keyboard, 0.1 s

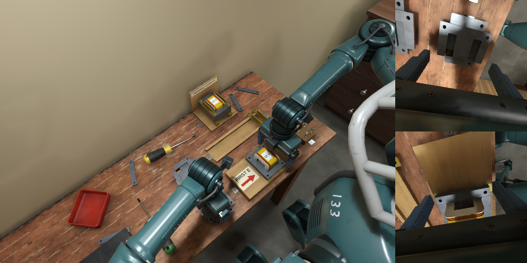R 181 733 383, 0 100 0, 63 0 -78, 104. L -28 719 218, 1 100 0, 62 -1 -79, 104. Base. Camera 787, -8 84 54, 100 9 0

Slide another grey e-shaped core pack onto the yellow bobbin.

R> a3 r7 w15 q4 x40 L> d5 f3 w4
